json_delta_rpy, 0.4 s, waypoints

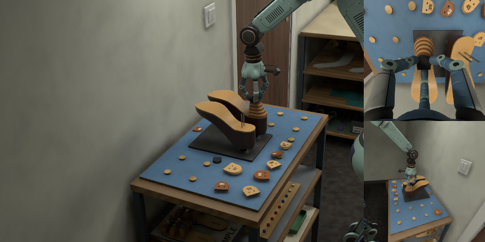R 466 23 195, -3 0 -100, 50 86 -2, 26, tips 0 -23 145, 18 10 145, -17 10 145. Base. Camera -188 1582 1001, 47 -75 -47, -86 -50 -7

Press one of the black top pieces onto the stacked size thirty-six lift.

{"arm": {"position": {"x": -0.1, "y": 0.0, "z": -9.5}, "grip": 0.07, "thumb": {"thumb_x": 0.0, "thumb_y": 22.6, "thumb_z": -11.5}, "index": {"index_x": -27.0, "index_y": -15.5, "index_z": -17.5}, "middle": {"middle_x": 27.0, "middle_y": -16.0, "middle_z": -18.6}}, "base": {"forward": 0.0, "left": 0.2, "turn_left": 0.0}}
